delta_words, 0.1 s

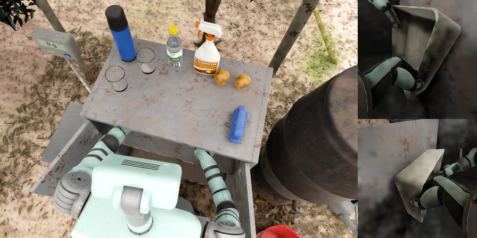R 81 1278 446, 41 71 57, -87 13 47, 0, tips 13 33 104, 19 43 106, 3 43 105. L -116 1281 603, -1 84 55, -96 -17 24, 0, tips 13 -33 104, 17 -43 105, 5 -43 105. Camera 1827, -2 92 40, 100 2 0

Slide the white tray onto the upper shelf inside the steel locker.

R right 1 down 3 near 2 tipaway 0t502529484i497479489m500493497 L left 1 down 2 away 1 tipaway 0t504471483i498523487m500507497
